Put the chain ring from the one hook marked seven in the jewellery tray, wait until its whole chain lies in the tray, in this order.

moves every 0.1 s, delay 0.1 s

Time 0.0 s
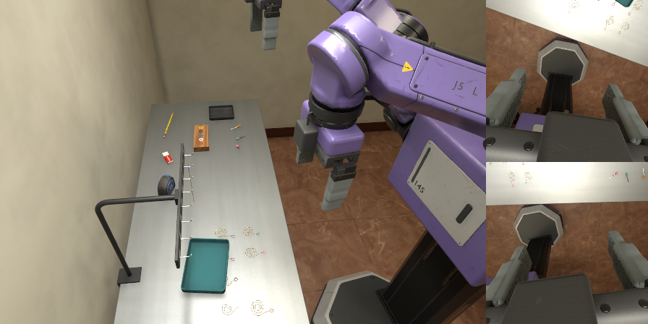C544 R514585439500600500475500597094e578573407 L532600338500600500475500597094e609568314

hold
Re503497503
Re508493507
Re513488512
Re515486516
Re516486519
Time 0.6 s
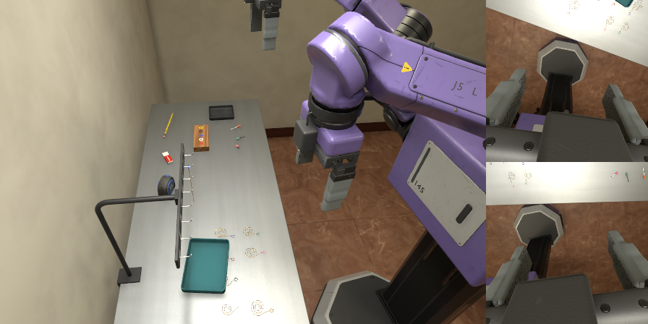C544 R513585439500600500475500597094e580571409 L532600338500600500475500597094e609568314

Re515487522
Re515487525
Re514489527
R500500500500500500484e512490527
R498503495e508494518
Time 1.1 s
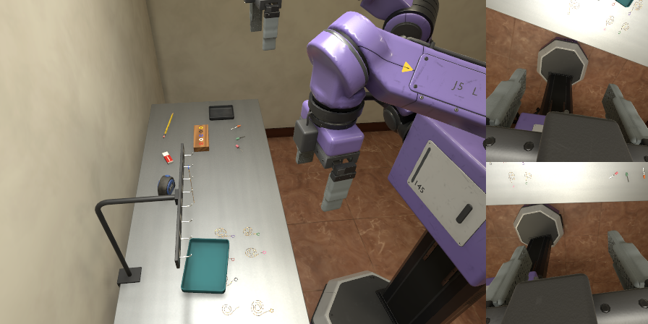C544 R513585439500600500475500597094e587565418 L532600339500600500475500597094e609568314

R496507489500501501473e505497507
R492515478500503501500e502500494
R488522469500504501484
R483530460500505501500
R479536455500505502484e496505481
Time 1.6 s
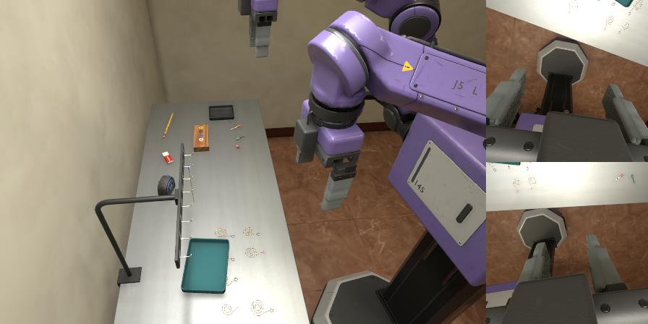C544 R510590431499600500478500598046e589564421 L532600339500600500475500597094e609568314

R477540453499505502500e494505489
R476541453499505503500e492504498
R476541453499505503500e487505503
R475542454499505503500e483506506
R473543455499504503500e477510506
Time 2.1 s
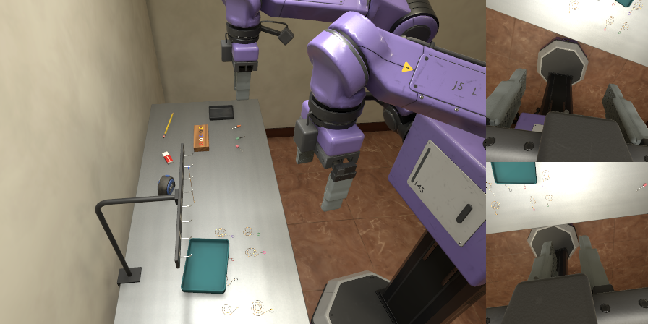C544 R500608411497600500486499599030e585566416 L532600339500600500475500597094e609568314

R471544457499503503500e473514500
R469545460499503503500e468519498
R468546464e466523494
R469543472
R471539479
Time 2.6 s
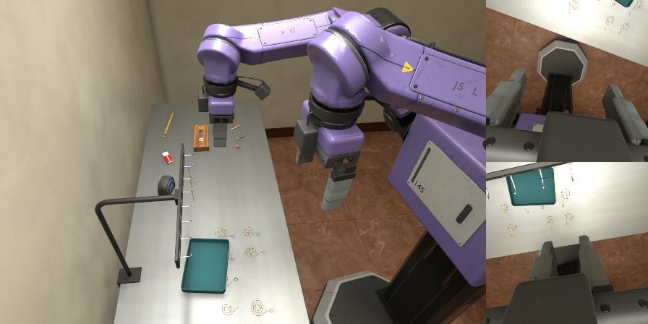C544 R487627393494600500491500600030e573573416 L532600338500600500475500597094e609568314

R475531487
R481523492
R488513497
hold
hold
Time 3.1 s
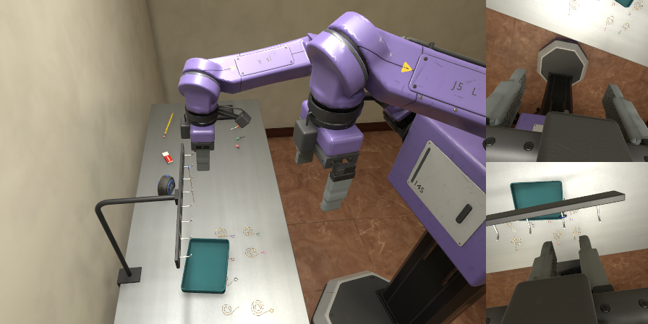C544 R479639389494600500491500600030e563583413 L532600338500600500475500597094e609568314

hold
hold
R496502500500500500497
R491505499500500500496
R487508499
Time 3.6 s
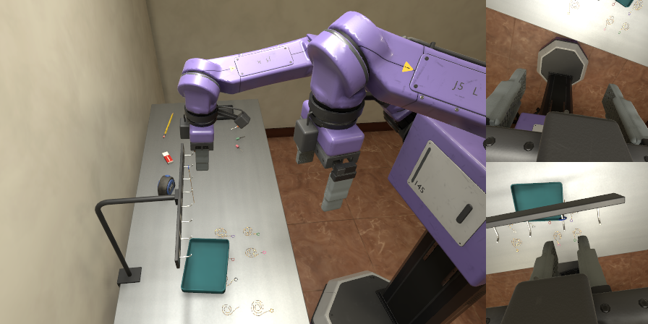C544 R478639389493600499491500600026e562583413 L532600339500600500475500597094e609568314

R485509499500500500497
R486508499
R489507499500500500497
R492504499
R495502500
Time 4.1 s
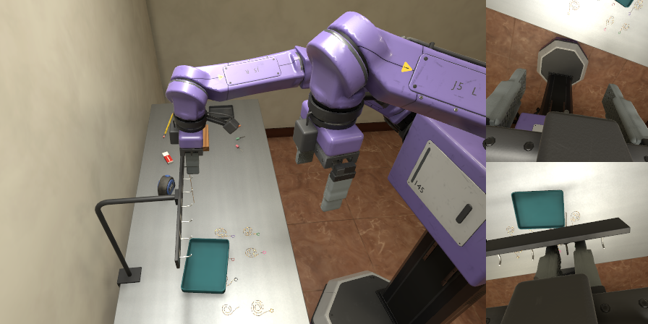C544 R472643388493600499490500600020e556591412 L532600339500600500475500597094e609568314

R497501500
hold
hold
R501500500500500501497
R501500500500500500496
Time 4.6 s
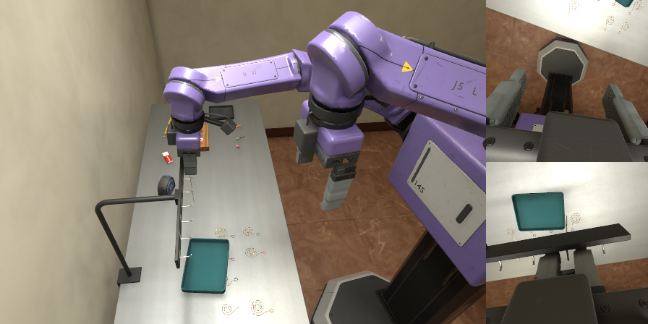C544 R471643388493600499491500600020e555593412 L532600339500600500475500597094e609568314

hold
hold
hold
hold
hold
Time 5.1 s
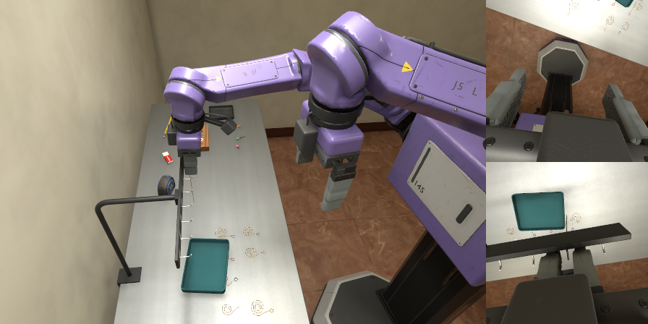C544 R471643388493600499491500600016e555593412 L532600339500600500475500597094e609568314

R500500500500500501497
hold
R500499500500500500497
hold
R500500500500500500497
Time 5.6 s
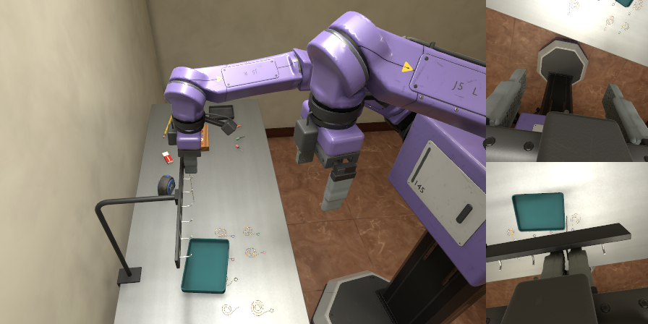C544 R471643388493600499491500600010e555592412 L532600339500600500475500597094e609568314

hold
hold
hold
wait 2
R502498500
R504497500
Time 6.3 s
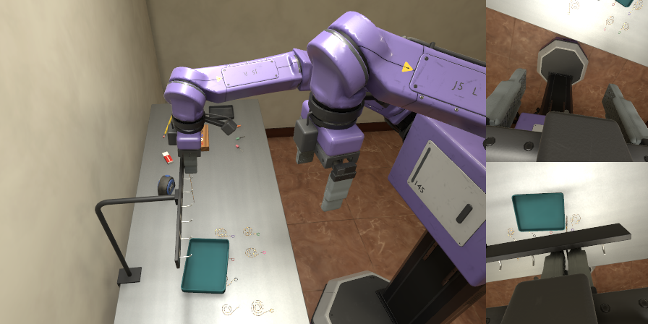C544 R471643388493600499491500600009e555592412 L532600339500600500475500597094e609568314

R505496500
R506496500
R506496501
R506496501
R506496501
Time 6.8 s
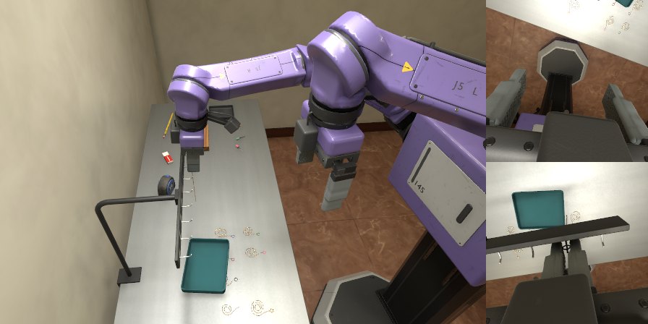C544 R473642388493600499491500600009e557589412 L532600339500600500475500597094e609568314

R506496500
R509496500
R514499501
R520504500500496500500
R524510499501490501500
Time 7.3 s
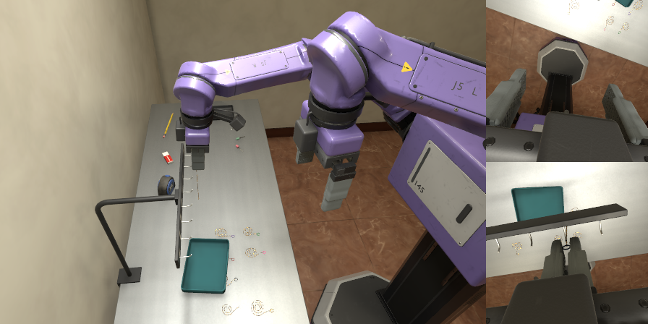C544 R476640388493600499491500600009e561585413 L532600339500600500475500597094e609568314

R524516496501484503500
R522519495502481505500
R517520493502480507500e516483515
R513520492502479508500e512487516
R510519491502479509500e509490514
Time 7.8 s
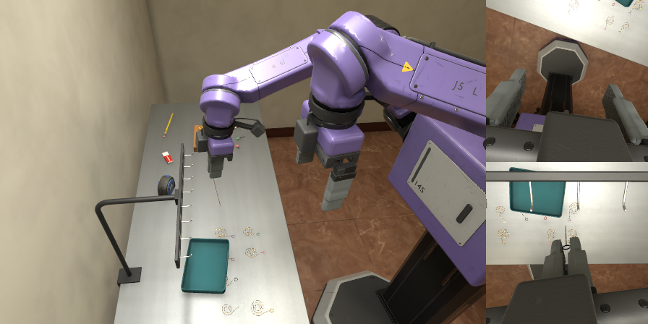C544 R485646387489599499472497596009e569576416 L532600339500600500475500597094e609568314

R508519491503479509500
R506518490503479510500
R505518490504480510500
R504518489505480510500
R502518489505480510500
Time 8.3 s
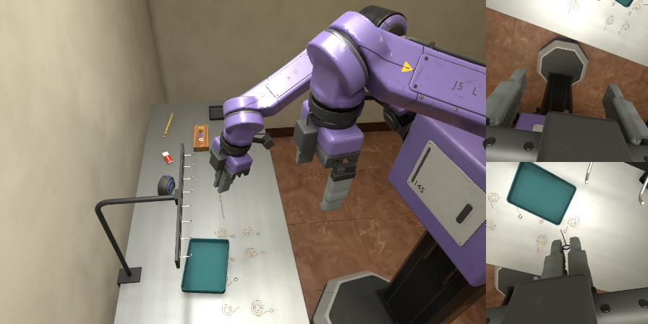C544 R489655383474596498442486581009e573572420 L532600338500600500475500597094e609568314

R500518488506480510500
R499519487506481511500
R498520486507482511500
R497521484507482511500
R494524482506484511500
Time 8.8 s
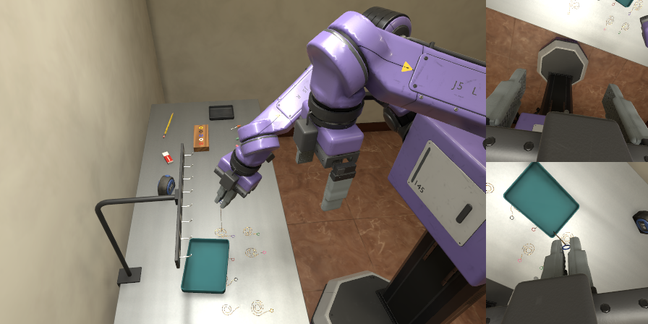C544 R489664378460592497425469559009e574572417 L532600339500600500475500597094e609568314

R491527481505487511500
R488528482
R487525484501497504500
R487520489
R489516494500500501500
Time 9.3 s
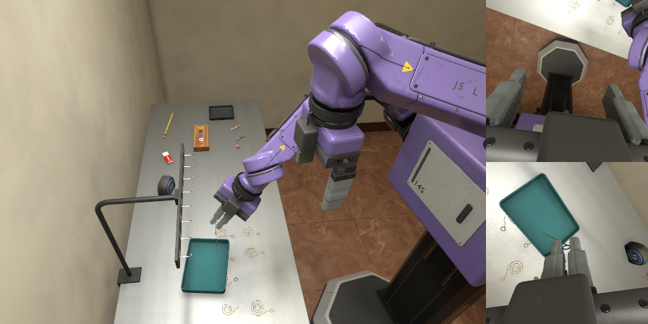C544 R485675370449586495421456543009e571578406 L532600338500600500475500597094e609568314

R493509498
R497504499
hold
hold
hold
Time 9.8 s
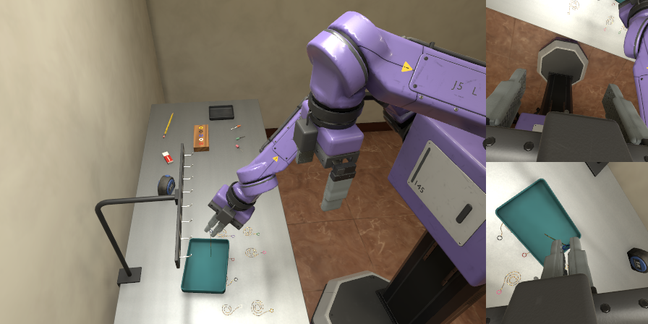C544 R482679368449586495422455543009e568581404 L532600339500600500475500597094e609568314

hold
hold
hold
hold
hold
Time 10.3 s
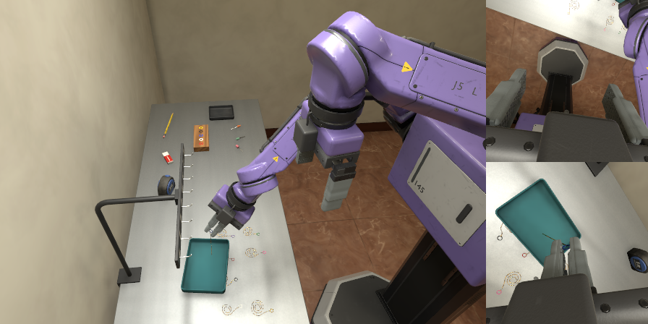C544 R482679368449586495422455543009e568581404 L532600339500600500475500597094e609568314

hold
hold
hold
hold
hold
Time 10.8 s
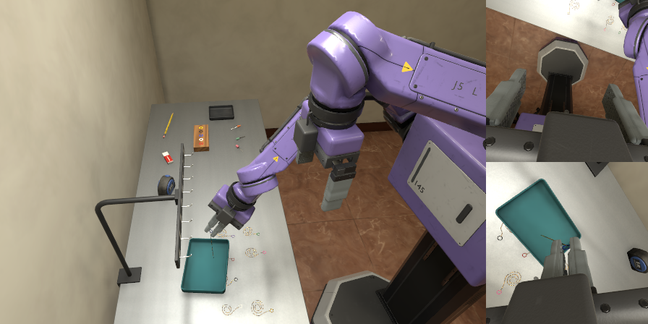C544 R482679368449586495422455543009e568581404 L532600339500600500475500597094e609568314

hold
R497502500500500499500
R494505499500500497500
R493513500501500493500
R494520500501500490500
R496528501501500491500
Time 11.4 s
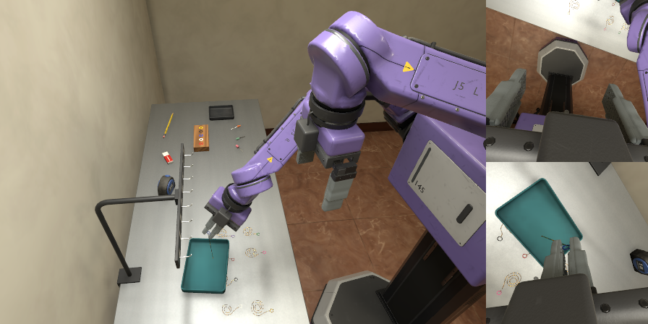C544 R480682368453588496419459543009e565583405 L532600338500600500475500597094e609568314

R497532500500500493500
R499535499500500496500
R500537499500500496500
R500538500501500497500
R500538500501500497500
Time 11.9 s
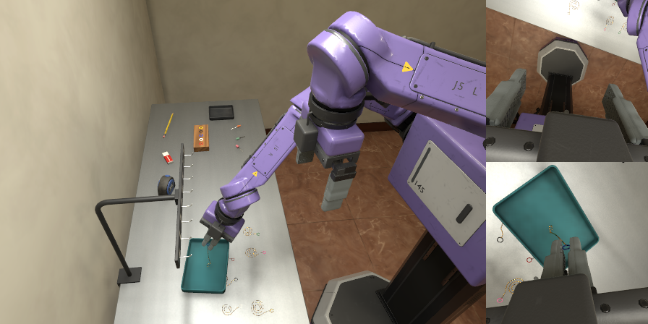C544 R479696368462592496416467543009e557593406 L532600338500600500475500597094e609568314

R500536501500500497500e490524493
R500533500500500497500
R500528500500500497500
R501524500
R501518500
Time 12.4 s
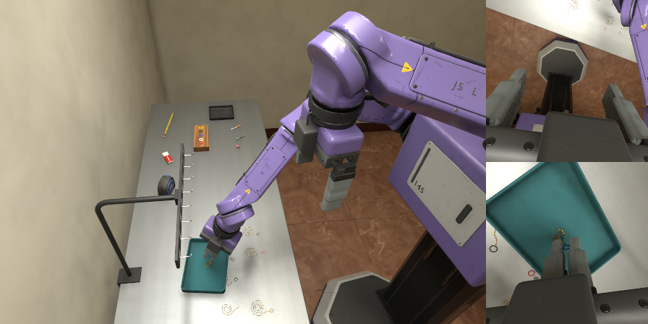C544 R479710368466594497414470542009e552604404 L532600339500600500475500597094e609569314

R500513500500500499500
hold
hold
hold
hold
R500500500500500500517
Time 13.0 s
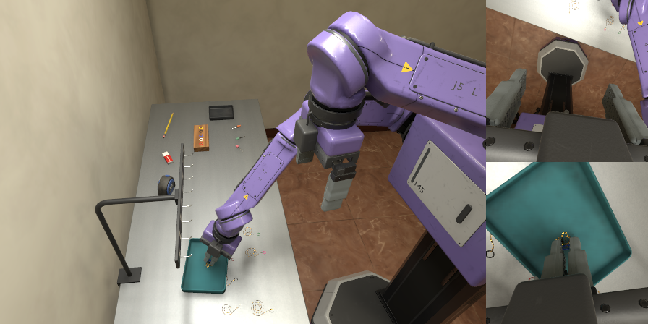C544 R479715368468595497414472542009e550608404 L532600339500600500475500597094e608569314

hold
hold
hold
R501498500
R502493500
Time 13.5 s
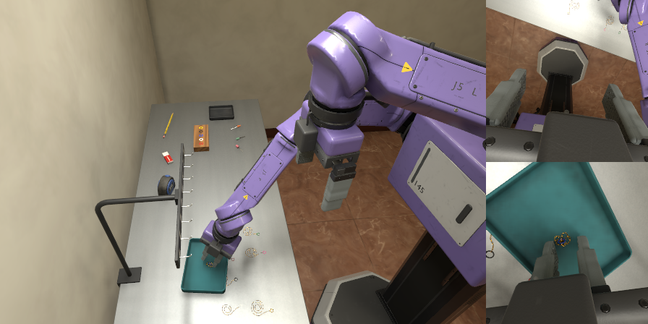C544 R479715368468595497414472542026e550608404 L532600339500600500475500597094e608569314

R504486500
R507477501
R510469501
R513460502
R515455502
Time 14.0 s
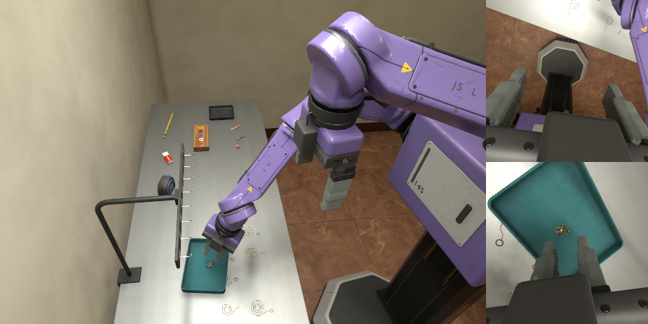C544 R482707368467594497414472542026e553602405 L532600339500600500475500597094e608569314

R516455502
R515459501
R513468501
R510476501
R506486501
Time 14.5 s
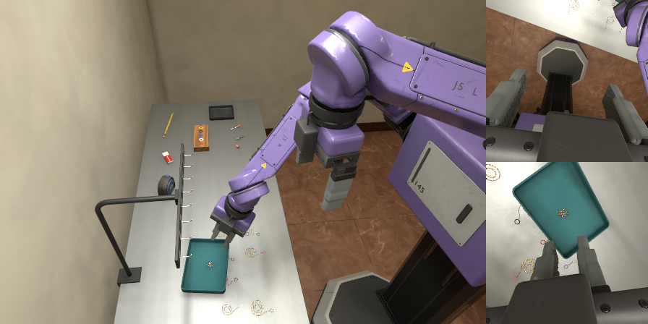C544 R488689369467594497414472543026e560588409 L532600339500600500475500597094e608569314

hold
hold
hold
hold
hold
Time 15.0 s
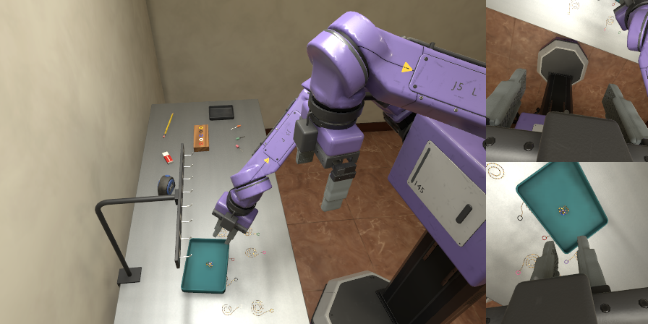C544 R489687369468595497414472542026e562585410 L532600339500600500475500597094e608569314

hold
hold
hold
hold
hold
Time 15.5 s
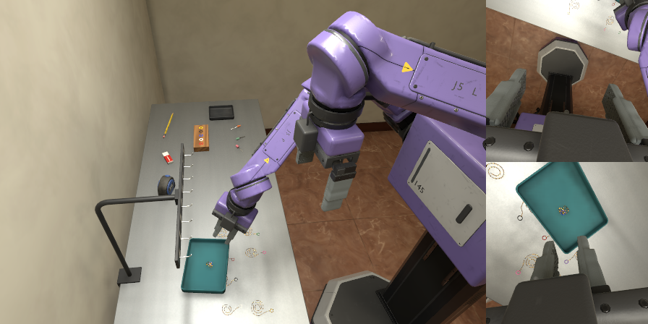C544 R489687369468595497414472542026e562585410 L532600339500600500475500597094e608569314

hold
hold
hold
hold
hold
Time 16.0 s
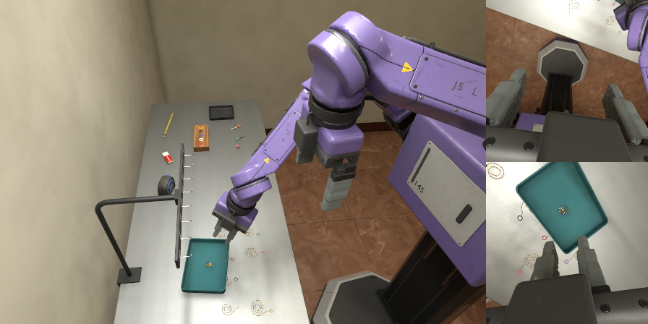C544 R489687369468595497414472542026e562585410 L532600339500600500475500597094e608569314

hold
hold
hold
hold
hold
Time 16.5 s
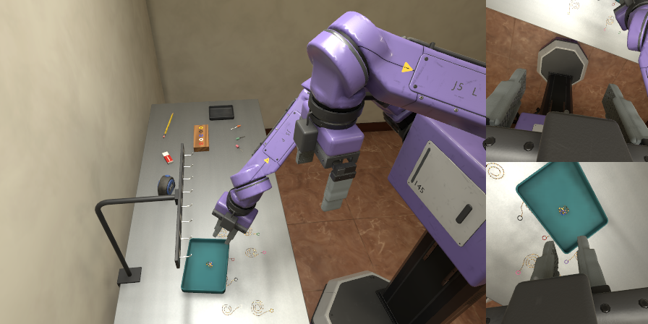C544 R489687369468595497414472542026e562585410 L532600339500600500475500597094e608569314

done
